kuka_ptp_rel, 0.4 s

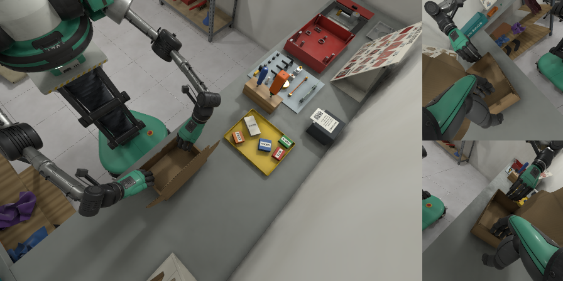R joints 53 10 -29 56 62 -90 -74, 561 -83 911, 0 -4 -100, -6 100 -4, 53, tips 15 13 124, 21 81 125, 4 81 125, -12 81 122, -27 83 110. L joints 50 26 -30 68 72 -90 -69, 546 180 922, 0 6 -100, -5 100 6, 53, tips 15 -12 125, 21 -81 126, 4 -81 125, -13 -81 122, -28 -83 109. Torso joints 323. Base. Camera 813 1 1673, -24 30 -92, 68 73 6

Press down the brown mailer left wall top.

R: PTP_REL {A1 -0.02, A2 0.05, A3 0.04, A4 0.02, A5 0.04, A6 -0.02, A7 -0.04}
R: GRIP(54.8)
L: PTP_REL {A1 -0.88, A2 1.90, A3 1.06, A4 -1.25, A5 0.81, A6 -0.18, A7 -3.08}
